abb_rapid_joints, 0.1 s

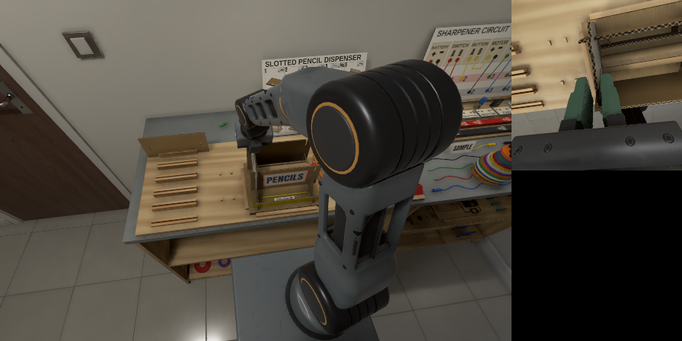R joints -15 11 120 -7 34 21, 469 99 221, 26 0 -97, -1 -100 0, 14. Torso joints 586. Base. Head -8 55. Camera 12 156 753, 57 -8 -82, -14 -99 0
MoveAbsJ [-15.5,11.4,120.1,-7.5,34.2,21.4], vmax, fine, tool0;
g_MoveTo 13.7;
Set_torso [585.5];
Set_base [0.0,0.0,0.0];
Set_head [-8.1,54.9];

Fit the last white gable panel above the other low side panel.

MoveAbsJ [-14.7,8.7,118.0,-7.5,39.3,23.2], vmax, fine, tool0;
g_MoveTo 19.7;
Set_base [0.2,0.0,0.0];
